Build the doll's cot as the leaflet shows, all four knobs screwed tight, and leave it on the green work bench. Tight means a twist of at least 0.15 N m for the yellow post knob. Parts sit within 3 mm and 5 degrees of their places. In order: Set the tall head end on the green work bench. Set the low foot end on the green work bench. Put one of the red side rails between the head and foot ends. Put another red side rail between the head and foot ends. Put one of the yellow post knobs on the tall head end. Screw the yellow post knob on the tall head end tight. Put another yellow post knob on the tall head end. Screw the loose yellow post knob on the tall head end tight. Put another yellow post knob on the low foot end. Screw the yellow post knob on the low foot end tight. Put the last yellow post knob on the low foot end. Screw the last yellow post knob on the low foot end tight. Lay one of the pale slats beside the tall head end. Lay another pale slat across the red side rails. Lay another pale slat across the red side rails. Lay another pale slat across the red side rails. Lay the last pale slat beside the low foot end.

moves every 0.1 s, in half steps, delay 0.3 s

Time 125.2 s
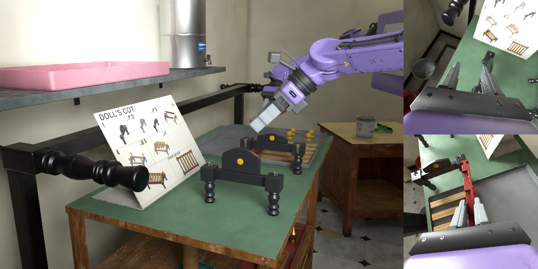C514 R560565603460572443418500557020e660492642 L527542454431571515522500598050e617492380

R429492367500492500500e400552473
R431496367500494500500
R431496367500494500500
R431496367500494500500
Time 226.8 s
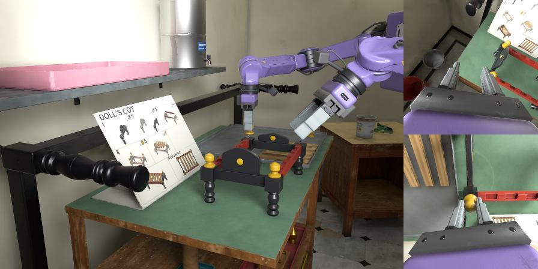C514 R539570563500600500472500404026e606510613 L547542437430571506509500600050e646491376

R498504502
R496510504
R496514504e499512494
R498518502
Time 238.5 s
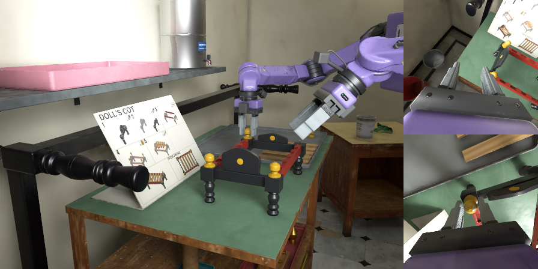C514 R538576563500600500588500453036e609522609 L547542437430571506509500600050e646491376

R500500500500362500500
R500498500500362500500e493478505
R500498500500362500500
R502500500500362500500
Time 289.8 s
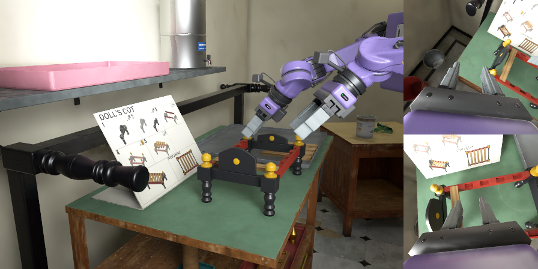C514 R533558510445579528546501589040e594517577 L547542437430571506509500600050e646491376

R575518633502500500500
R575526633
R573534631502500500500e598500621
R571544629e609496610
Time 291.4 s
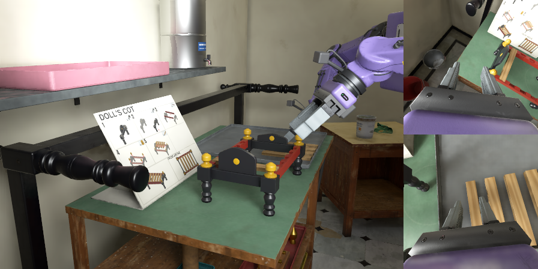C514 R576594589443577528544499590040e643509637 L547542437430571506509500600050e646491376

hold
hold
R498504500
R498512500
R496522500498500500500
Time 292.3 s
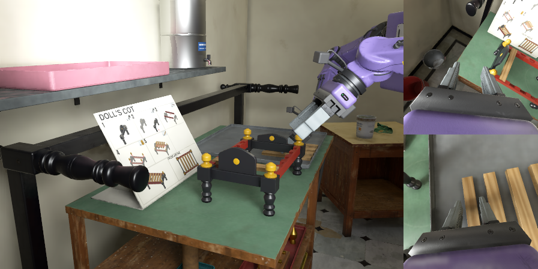C514 R576599590443578528544500590040e642511636 L547542437430571506509500600050e646491376

R498504500
hold
hold
hold
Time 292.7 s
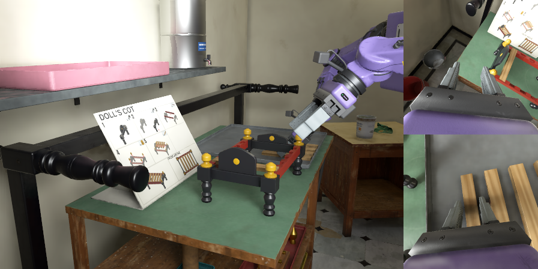C514 R576603590443578528544500590040e642514635 L547542437430571506509500600050e646491376

R502500500500500500460
hold
hold
hold
hold
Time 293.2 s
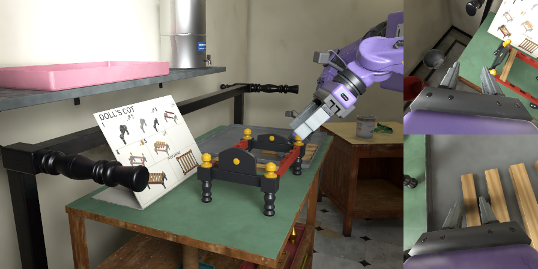C514 R576603590443578528544500590029e642514635 L547542437430571506509500600050e646491376

hold
R500488500
R498470498
R495438492
R489412483
R479392466
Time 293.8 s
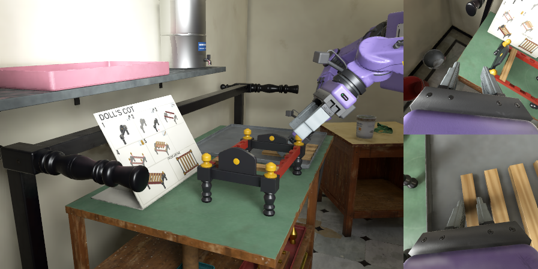C514 R576602590443578528544500590029e642513635 L547542437430571506509500600050e646491376

R469386447
R456392426
R450402411e431534466
R443416401e410546448
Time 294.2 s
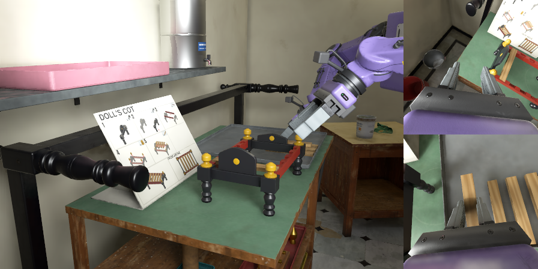C514 R573583584443578527544500590029e641507637 L547542437430571506509500600050e646491376

R439428392500502500500
R434438386
R434448382
R432458380
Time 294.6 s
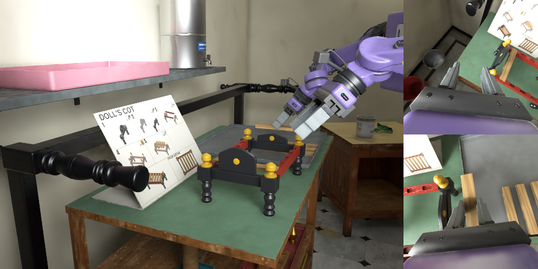C514 R563567567444578528544500590029e626514628 L547542437430571506509500600050e646492376

R433466378
R431476375e420504383
R431486375498502502500e433506374
R431500375e449510371
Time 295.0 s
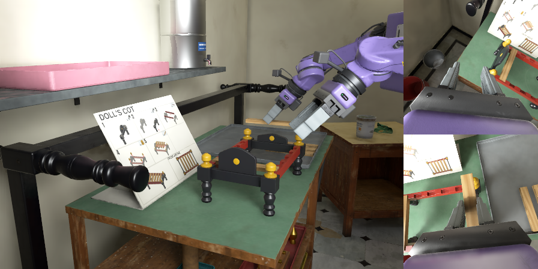C514 R550558545444578529545499589029e606516609 L547542437430571506509500600050e646491376

R433514378e463514368
R436536386e481524372
R443556399e496532381
R458572426e508538404
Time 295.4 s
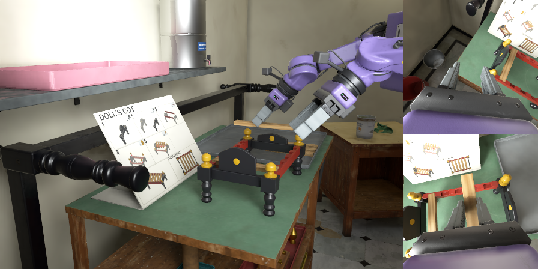C514 R539557524445578529546499589029e597517591 L547542437430571506509500600050e646491376

R472576451e516538431
R486564477e515532461
R495544492e512522483
R498524500e507514495
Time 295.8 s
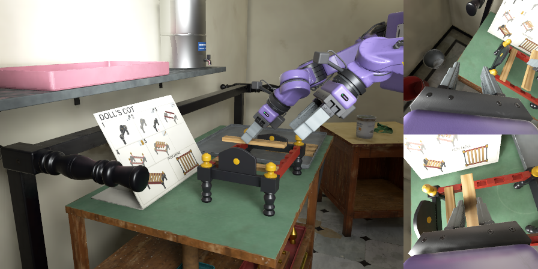C514 R529569506444578529546499589029e596523565 L547542436430571506509500600050e646491376

R500510502500500500500
hold
hold
hold
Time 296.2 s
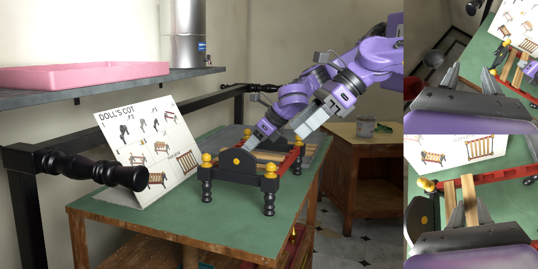C514 R528574504444578529546500589029e597526563 L547542437430571506509500600050e646491376

R500504502
R500510504500502500500
R500518502
R500520502500502498500
R500518500
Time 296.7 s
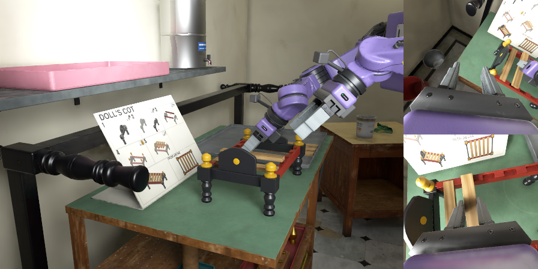C514 R528575505444578529546500589029e597526563 L547542437430571506509500600050e646491376

R500514502
hold
hold
hold
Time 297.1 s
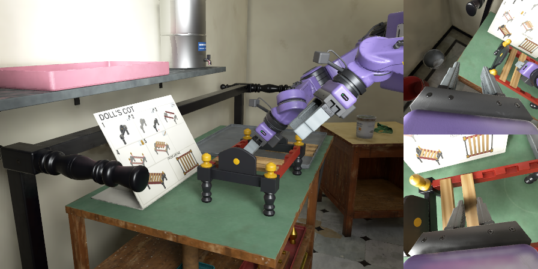C514 R528578505445578530547499588029e598527562 L547542436430571506509500600050e646491376

R500502502502500500511
hold
hold
hold
hold
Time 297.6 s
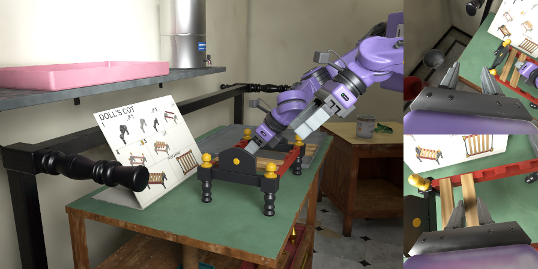C514 R528579505445578530547499588040e598527562 L547542436430571506509500600050e646491376

hold
R502484500
R502466504
R508436521
R516418542
R534420573
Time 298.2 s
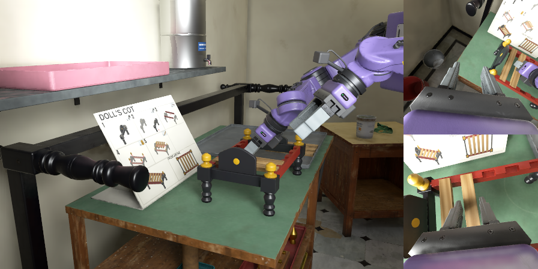C514 R528577505445578530547499588040e597526563 L547542437430571506509500600050e646491376

R549436601e501474621
R564462622e520486636
R569482631500500498500
R573500633
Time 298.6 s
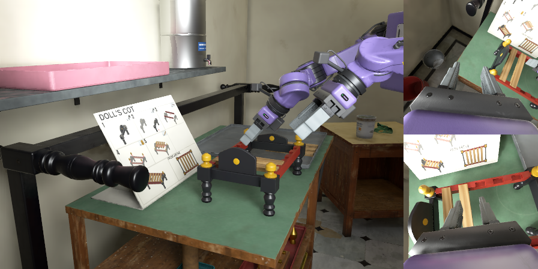C514 R532564514444578530546500589040e595520578 L547542436430571506509500600050e646491376

R573510633
R575520633502500500500
R573526631
R573534631e611486612
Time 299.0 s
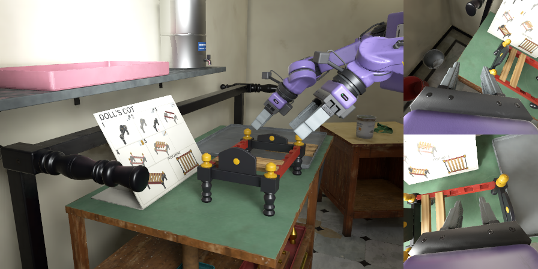C514 R544560537444578529546500589040e604519604 L547542437430571506509500600050e646491376

R573540629500500498500e619476603
R571548629
R569552625502498498500
R568560620502498500500
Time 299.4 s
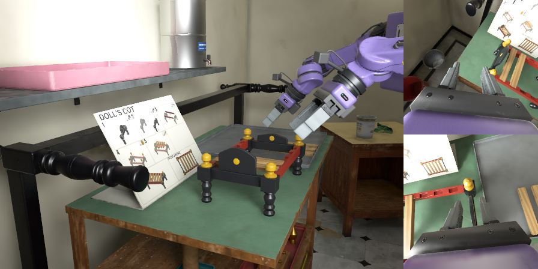C514 R557565561444578529545500589040e623516625 L547542437430571506509500600050e646491376

R568568612
R567576602
R562580590
R554580571
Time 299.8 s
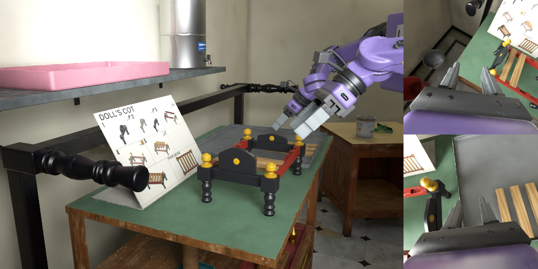C514 R568574582444578529544499590040e639508636 L547542437430571506509500600050e646492376

R542574550
R527556531
R515538515
R508520505
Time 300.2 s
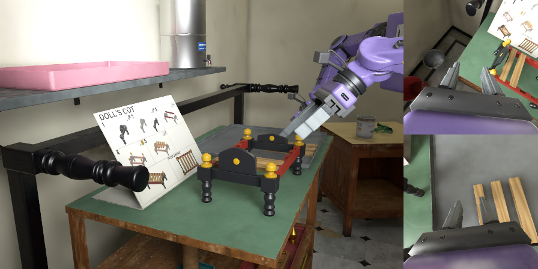C514 R581590600443577529544499590040e651499640 L547542437430571506509500600050e646491376

hold
hold
hold
R498504500500498500500
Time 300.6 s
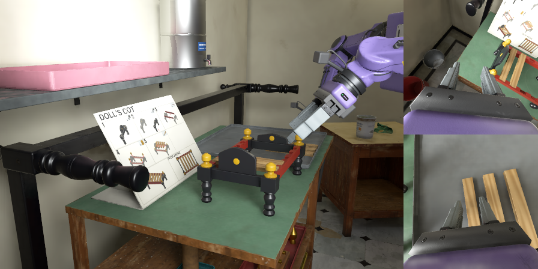C514 R584597603444577528544499590040e651500640 L547542437430571506509500600050e646491376

R496512502
R494522501498498500500
R492528501
R494526501
R496520502
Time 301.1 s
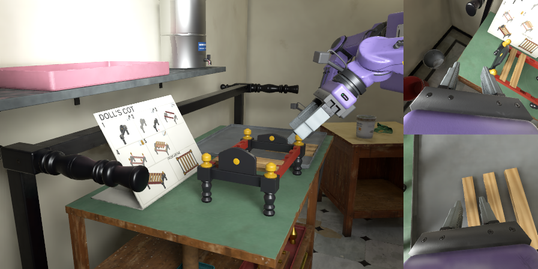C514 R583598603443578528544499590040e650501640 L547542437430571506509500600050e646491376

hold
hold
hold
R500500500500500500460
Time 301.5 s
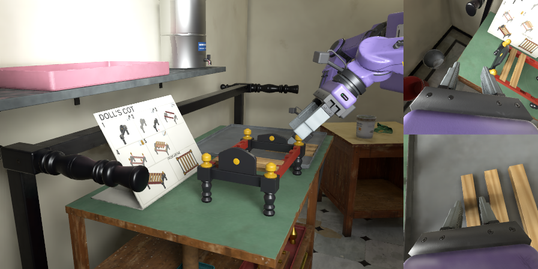C514 R582603603443578527543500590040e649504639 L547542437430571506509500600050e646491376

hold
hold
hold
hold
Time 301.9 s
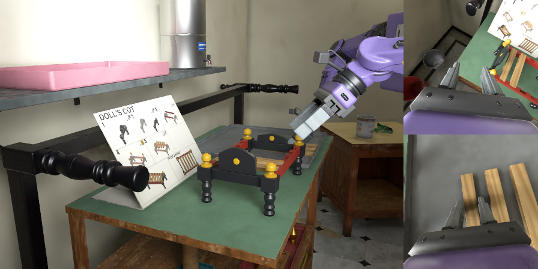C514 R582603603443578527543500590029e649504639 L547542437430571506509500600050e646491376

hold
R498486500
R496468496
R485436487
R474410472
R456394448
R444394427
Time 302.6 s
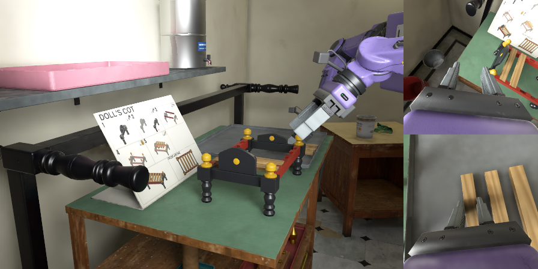C514 R582600603443578527543500590029e650501640 L547542437430571506509500600050e646492376

R436404406e447542483
R431414396500502500500e426564471
R432428386
R432434380500502500500
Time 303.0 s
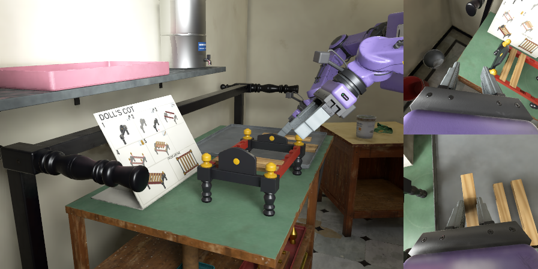C514 R574581593443578527543500590029e646501639 L548542437430571506509500600050e646491376

R431442373
R431450371
R431460369
R431468367500502500500
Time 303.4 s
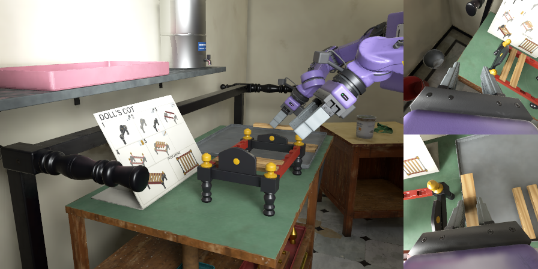C514 R561567572444578528544500590029e627514628 L547542437430571506509500600050e646491376

R432478365e403514375
R432490363
R437514368
R444536379
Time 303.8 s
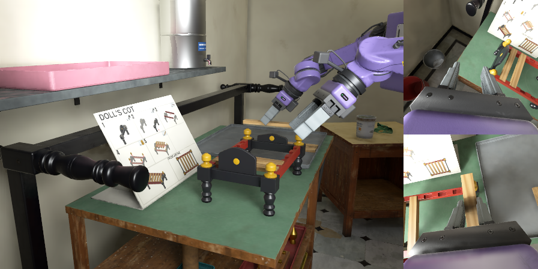C514 R550561550445578528545499589029e610517613 L547542437430571506509500600050e646491376

R458560404498500502500
R474574433
R489566465
R497548488
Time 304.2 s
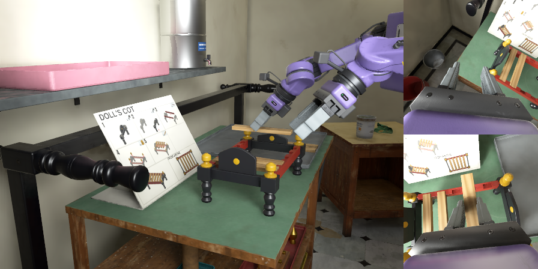C514 R537563523445578529546499589029e596521584 L547542436430571506509500600050e646491376

R500526500
hold
hold
hold
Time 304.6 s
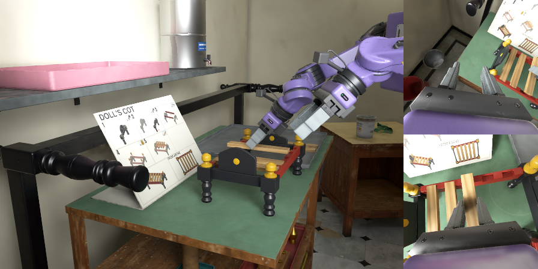C514 R534573517445578529546500589029e598525578 L547542436430571506509500600050e646491376

R500506500
R500510500502500500500
R500516500e505512492
R500518502502500498500e507514493
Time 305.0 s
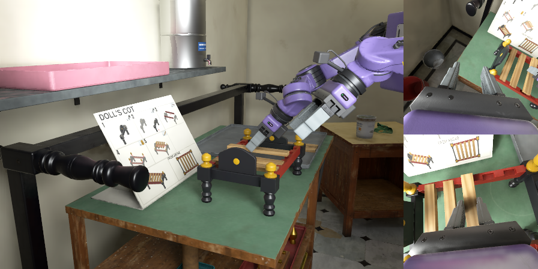C514 R534575517444578529546500589029e598526578 L547542436430571506509500600050e646491376

R498518502
R500514502
hold
hold
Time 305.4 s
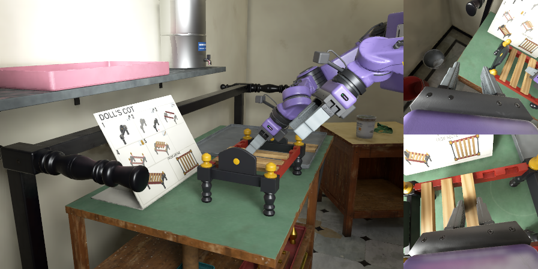C514 R534578517445578530546498589029e599528577 L547542437430571506509500600050e646491376

R500504500500500500511
hold
R500502500
hold
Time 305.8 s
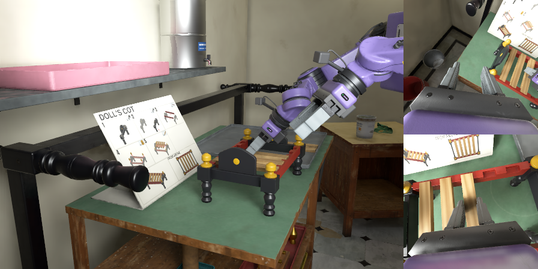C514 R534579517445578529546499589036e599529577 L547542437430571506509500600050e646491376

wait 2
R500486502
R501468506
R506440521
R514424541
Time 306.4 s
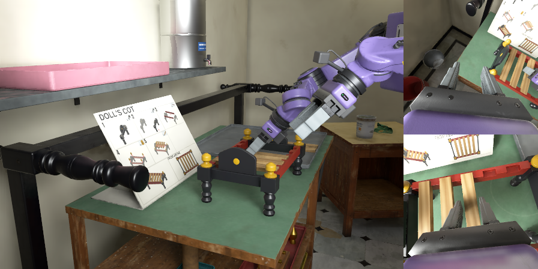C514 R534579517445578530546499589040e599529577 L547542437430571506509500600050e646491376

R530424573
R545442600
R558470620
R563490628e563490626
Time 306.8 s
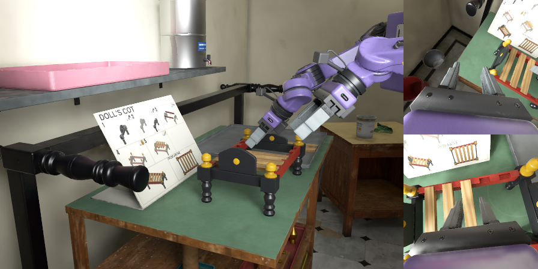C514 R536568522444578529545499589040e598522586 L547542436430571506509500600050e646491376

R567508632e581496624
R569518631500500500500
R569526631
R569532629
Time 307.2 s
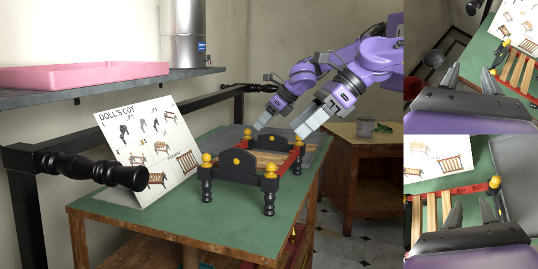C514 R545562540444578529545499589040e604519603 L547542437430571506509500600050e646491376

R567536628502500500500
R567542626
R567546624
R568550620
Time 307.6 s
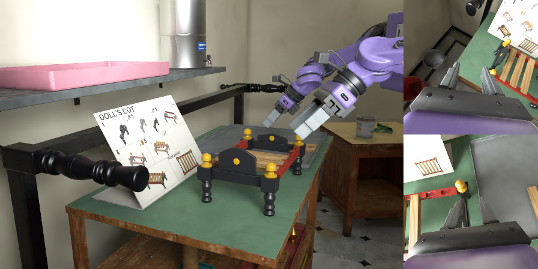C514 R557566564444578528545500589040e622516625 L547542437430571506509500600050e646491376

R568554616500498500500
R570558613
R573564607
R572568597
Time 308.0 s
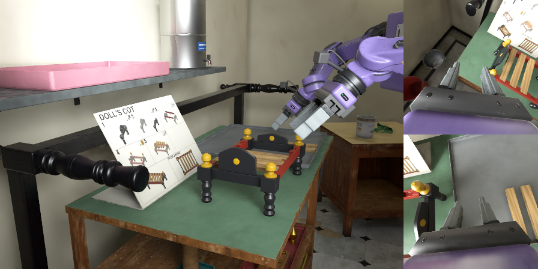C514 R571576590444577529545499589040e647500639 L547542437430571506509500600050e646491376

R565570578
R555566561
R539552540
R522534520
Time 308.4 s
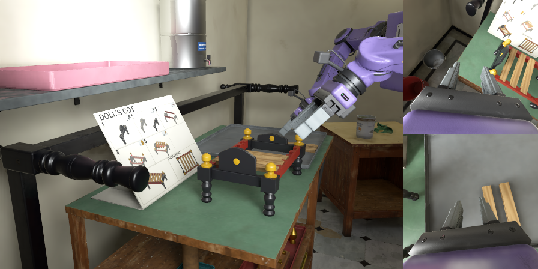C514 R584588609443577528544500590040e657490641 L547542437430571506509500600050e646491376

R511518507
hold
hold
hold
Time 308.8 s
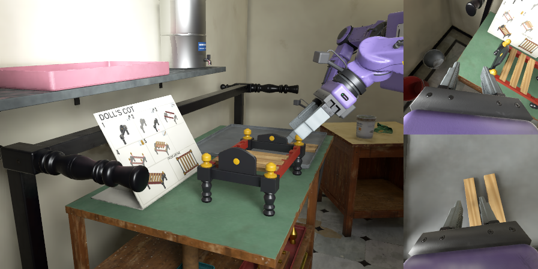C514 R590596616443577528544500590040e658490641 L547542437430571506509500600050e646491376

R496506500
R494512501498498500500
R492520503
R492526503
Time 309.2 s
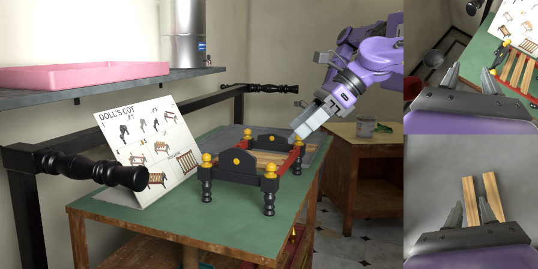C514 R591598616443577528544500590040e657491641 L547542437430571506509500600050e646491376

R494526501
R496518502
R498510500
hold
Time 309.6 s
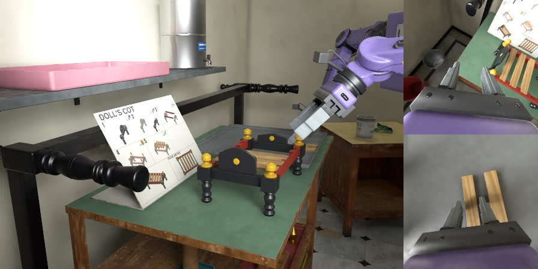C514 R589602617443578527543500590040e656494641 L547542437430571506509500600050e646491376

hold
hold
R500500500500500498460
hold
hold
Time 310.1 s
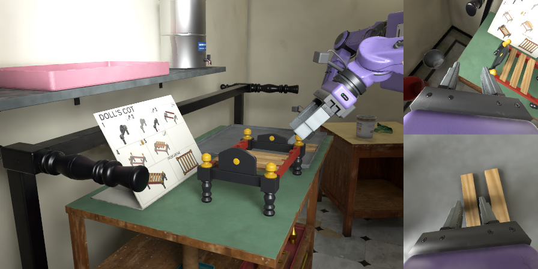C514 R589603617443578527543500590040e655495641 L547542437430571506509500600050e646491376

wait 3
R500486500
R494470495
R481442484
R467420465
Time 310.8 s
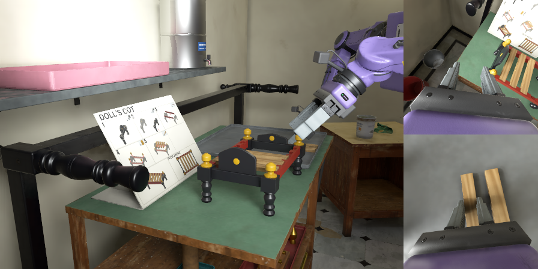C514 R589603617444578527543500590029e655494641 L547542437430571506509500600050e646491376

R449408441
R435408420
R428416403500502500500
R427424393
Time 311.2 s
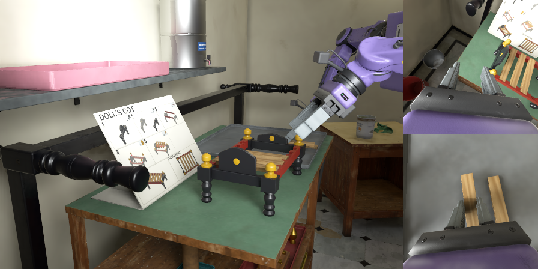C514 R585592613444578527543500590029e657490641 L547542437430571506509500600050e646491376

R430432385e421574481
R432436382e410584468
R436444378500502500500e398590451
R435448374
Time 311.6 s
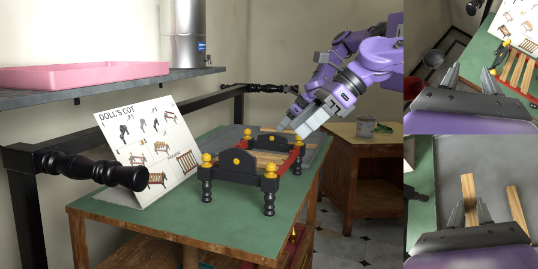C514 R574578598444578527544500590029e651496640 L547542437430571506509500600050e646491376

R433456372
R433462370
R435472368
R438482366e396526386
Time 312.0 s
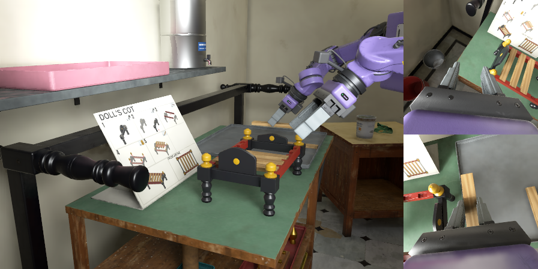C514 R560566572445578528545500589029e627514628 L547542437430571506509500600050e646491376

R441500368498502500500e412526380
R447522377e434530382
R460548402
R476566430
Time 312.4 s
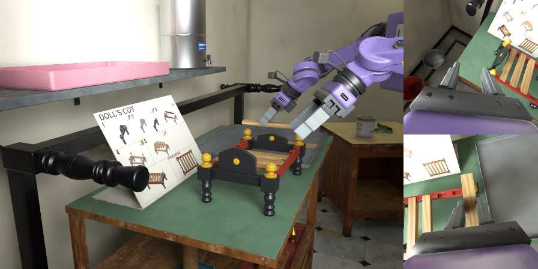C514 R549562551445578529545499589029e610518613 L547542437430571506509500600050e646491376

R491562463
R499546486
R500526498
hold
